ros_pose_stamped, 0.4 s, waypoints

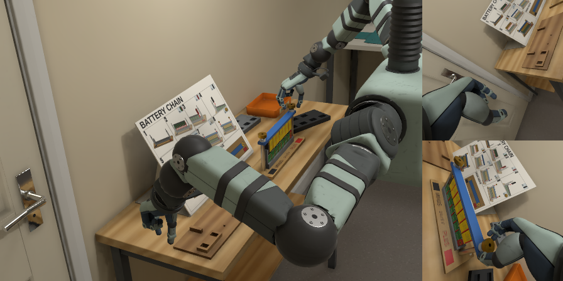R 476 -436 940, 1 -1 -100, 87 49 1, 34, tips 13 16 104, 20 63 105, 6 63 105, -9 34 55. L 412 418 994, 0 0 -100, -94 35 1, 16, tips 13 -19 105, 13 -60 105, 5 -36 62, -9 -34 55. Base. Camera -141 1116 1623, 47 -77 -43, -87 -49 -7
right_pose: {position: {x: 0.4763, y: -0.4359, z: 0.9402}, orientation: {x: 0.507, y: 0.862, z: 0.000, w: 0.006}}
right_gripper: {position: 0.0340}
right_thumb: {thumb_x: 0.0125, thumb_y: 0.0161, thumb_z: 0.1044}
right_index: {index_x: 0.0198, index_y: 0.0625, index_z: 0.1051}
right_middle: {middle_x: 0.0056, middle_y: 0.0629, middle_z: 0.1050}
right_ring: {ring_x: -0.0088, ring_y: 0.0339, ring_z: 0.0554}
left_pose: {position: {x: 0.4124, y: 0.4179, z: 0.9936}, orientation: {x: 0.570, y: -0.822, z: -0.002, w: 0.001}}
left_gripper: {position: 0.0162}
left_thumb: {thumb_x: 0.0132, thumb_y: -0.0192, thumb_z: 0.1049}
left_index: {index_x: 0.0128, index_y: -0.0596, index_z: 0.1053}
left_middle: {middle_x: 0.0048, middle_y: -0.0364, middle_z: 0.0624}
left_ring: {ring_x: -0.0086, ring_y: -0.0339, ring_z: 0.0550}
base: {forward: 0.0000, left: 0.0000, turn_left: 0.000}

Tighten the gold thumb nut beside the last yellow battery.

right_pose: {position: {x: 0.4768, y: -0.4375, z: 0.9402}, orientation: {x: 0.066, y: 0.998, z: 0.001, w: 0.008}}
right_gripper: {position: 0.0343}
right_thumb: {thumb_x: 0.0126, thumb_y: 0.0160, thumb_z: 0.1044}
right_index: {index_x: 0.0198, index_y: 0.0626, index_z: 0.1050}
right_middle: {middle_x: 0.0055, middle_y: 0.0629, middle_z: 0.1047}
right_ring: {ring_x: -0.0088, ring_y: 0.0339, ring_z: 0.0555}
left_pose: {position: {x: 0.4128, y: 0.4180, z: 0.9935}, orientation: {x: 0.570, y: -0.822, z: -0.002, w: 0.001}}
left_gripper: {position: 0.0166}
left_thumb: {thumb_x: 0.0131, thumb_y: -0.0193, thumb_z: 0.1049}
left_index: {index_x: 0.0130, index_y: -0.0591, index_z: 0.1054}
left_middle: {middle_x: 0.0047, middle_y: -0.0365, middle_z: 0.0626}
left_ring: {ring_x: -0.0086, ring_y: -0.0335, ring_z: 0.0543}
